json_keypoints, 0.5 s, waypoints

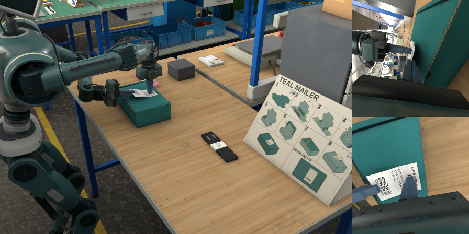R 530 -5 95, -1 0 -100, 100 3 -1, 0. L 443 0 105, 97 4 -24, -24 0 -97, 0. Base. Camera 4 -1345 849, 37 76 -53, 89 -45 -1
{"right": {"points": [531.2, -4.2, 215.4, 519.7, -4.9, 95.6, 539.7, -4.3, 95.3]}, "left": {"points": [326.4, -4.5, 134.4, 440.3, -0.2, 95.5, 445.2, -0.1, 115.2]}, "base": [0.0, 0.0, 0.000]}

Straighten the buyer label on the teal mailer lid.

{"right": {"points": [531.7, -4.7, 210.3, 520.0, -5.6, 90.5, 540.1, -5.0, 90.2]}, "left": {"points": [306.0, -2.1, 140.4, 418.4, 2.2, 95.3, 426.4, 2.3, 127.6]}, "base": [0.0, 0.1, 0.000]}
